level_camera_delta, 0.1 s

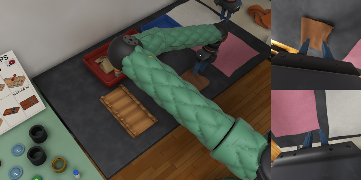R 490 1005 1219, 3 100 -4, -63 4 78, 24. L 300 1020 861, -24 95 -19, 74 30 60, 42. Base. Camera 1091, 0 81 59, 100 0 0

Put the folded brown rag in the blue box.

R500500500 L484501486507500491500 B500500500
